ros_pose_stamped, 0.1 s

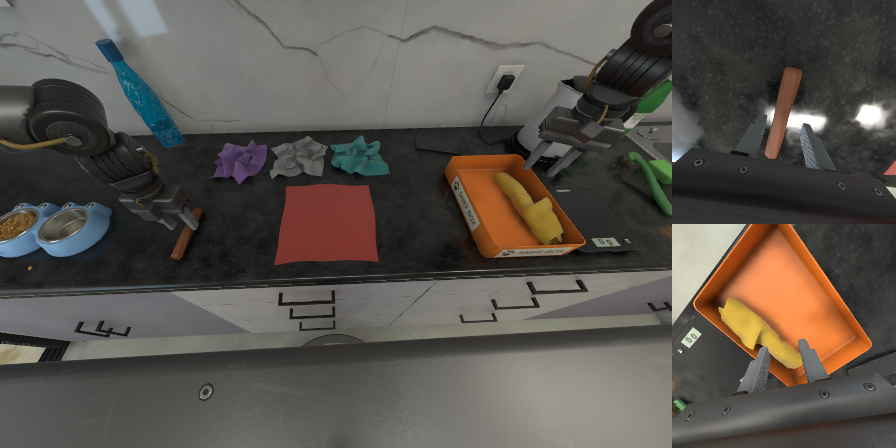R 497 -504 158, 0 0 -100, 50 87 0, 40. L 457 367 47, 0 0 -100, -7 -100 0, 47. Base. Head -3 56. Camera 121 -4 517, 56 -3 -83, -5 -100 0
right_pose: {position: {x: 0.4969, y: -0.5036, z: 0.1583}, orientation: {x: -0.259, y: -0.966, z: 0.002, w: 0.000}}
right_gripper: {position: 0.0403}
left_pose: {position: {x: 0.4571, y: 0.3670, z: 0.0472}, orientation: {x: 0.999, y: -0.036, z: -0.002, w: 0.002}}
left_gripper: {position: 0.0471}
base: {forward: 0.0000, left: 0.0000, turn_left: 0.000}
head: {pan: -0.054, tilt: 0.979}

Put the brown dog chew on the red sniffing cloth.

right_pose: {position: {x: 0.4969, y: -0.5036, z: 0.1584}, orientation: {x: -0.259, y: -0.966, z: 0.003, w: 0.000}}
left_pose: {position: {x: 0.4567, y: 0.3684, z: 0.0459}, orientation: {x: 1.000, y: -0.031, z: -0.002, w: -0.001}}
